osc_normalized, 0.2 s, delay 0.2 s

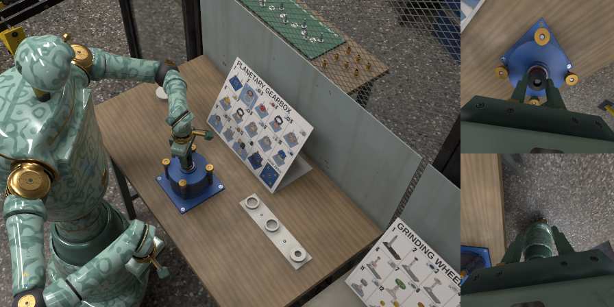R 369 -342 173, 1 1 -100, -50 -87 -1, 55. L 420 76 147, 2 -1 -100, -21 -98 0, 35. Base. Camera 639 -918 1511, -4 60 -80, 100 7 0

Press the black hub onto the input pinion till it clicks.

[0.000, 0.000, 0.000, 0.000, 0.000, 0.000, -0.01, -0.001, -0.001, -0.025, 0.000, 0.000, 0.000, 0.57, 0.000, 0.000, 0.000]
